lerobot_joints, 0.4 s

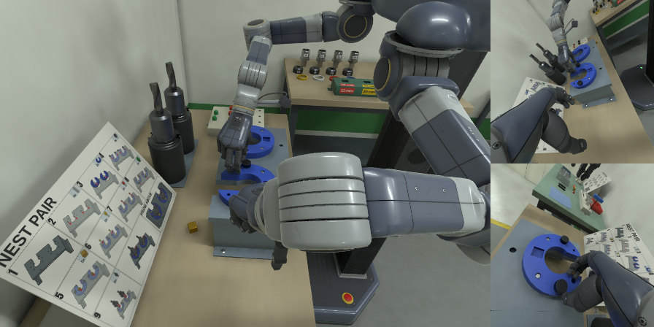R joints 5 77 -94 89 66 -50 19, 407 155 170, 0 0 -100, 34 94 0, 34, tips 15 22 124, 24 71 125, 6 71 125, -10 41 66, -21 40 59. L joints 91 77 -64 76 109 -108 -79, 346 478 291, 0 0 -100, -34 94 0, 73, tips 14 -3 124, 24 -90 125, 6 -91 125, -10 -40 66, -21 -39 60. Torso joints 622. Base. Camera 379 738 656, 1 -77 -64, -100 -5 3
{"right_j1.pos": 5.4, "right_j2.pos": 76.9, "right_j3.pos": -94.1, "right_j4.pos": 88.7, "right_j5.pos": 65.8, "right_j6.pos": -50.3, "right_j7.pos": 18.6, "right_grip.pos": 35, "right_thumb_x.pos": 14.7, "right_thumb_y.pos": 22.2, "right_thumb_z.pos": 124.2, "right_index_x.pos": 24.0, "right_index_y.pos": 70.7, "right_index_z.pos": 125.2, "right_middle_x.pos": 6.1, "right_middle_y.pos": 71.4, "right_middle_z.pos": 125.2, "right_ring_x.pos": -10.0, "right_ring_y.pos": 40.5, "right_ring_z.pos": 66.3, "right_little_x.pos": -21.2, "right_little_y.pos": 39.6, "right_little_z.pos": 59.0, "left_j1.pos": 91.5, "left_j2.pos": 76.9, "left_j3.pos": -64.1, "left_j4.pos": 75.8, "left_j5.pos": 109.0, "left_j6.pos": -108.0, "left_j7.pos": -79.0, "left_grip.pos": 76, "left_thumb_x.pos": 14.4, "left_thumb_y.pos": -3.1, "left_thumb_z.pos": 124.4, "left_index_x.pos": 23.8, "left_index_y.pos": -90.5, "left_index_z.pos": 125.4, "left_middle_x.pos": 6.3, "left_middle_y.pos": -90.7, "left_middle_z.pos": 125.4, "left_ring_x.pos": -9.7, "left_ring_y.pos": -40.4, "left_ring_z.pos": 66.1, "left_little_x.pos": -21.0, "left_little_y.pos": -38.8, "left_little_z.pos": 59.6, "t1.pos": 622.3, "forward.pos": 0.0, "left.pos": 0.0, "turn_left.pos": 0.0}

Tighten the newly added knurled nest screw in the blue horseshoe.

{"right_j1.pos": 8.8, "right_j2.pos": 76.0, "right_j3.pos": -96.1, "right_j4.pos": 99.0, "right_j5.pos": 59.0, "right_j6.pos": -52.5, "right_j7.pos": 27.4, "right_grip.pos": 35, "right_thumb_x.pos": 17.4, "right_thumb_y.pos": 23.2, "right_thumb_z.pos": 123.9, "right_index_x.pos": 24.0, "right_index_y.pos": 70.8, "right_index_z.pos": 125.1, "right_middle_x.pos": 5.8, "right_middle_y.pos": 70.8, "right_middle_z.pos": 125.1, "right_ring_x.pos": -10.0, "right_ring_y.pos": 40.6, "right_ring_z.pos": 66.5, "right_little_x.pos": -21.3, "right_little_y.pos": 38.6, "right_little_z.pos": 59.9, "left_j1.pos": 91.5, "left_j2.pos": 76.8, "left_j3.pos": -64.1, "left_j4.pos": 75.9, "left_j5.pos": 108.9, "left_j6.pos": -108.0, "left_j7.pos": -79.0, "left_grip.pos": 76, "left_thumb_x.pos": 14.5, "left_thumb_y.pos": -3.2, "left_thumb_z.pos": 124.4, "left_index_x.pos": 23.9, "left_index_y.pos": -91.1, "left_index_z.pos": 125.5, "left_middle_x.pos": 6.4, "left_middle_y.pos": -90.5, "left_middle_z.pos": 125.3, "left_ring_x.pos": -9.8, "left_ring_y.pos": -40.7, "left_ring_z.pos": 66.0, "left_little_x.pos": -20.8, "left_little_y.pos": -38.8, "left_little_z.pos": 59.6, "t1.pos": 622.6, "forward.pos": 0.0, "left.pos": 0.0, "turn_left.pos": 0.0}
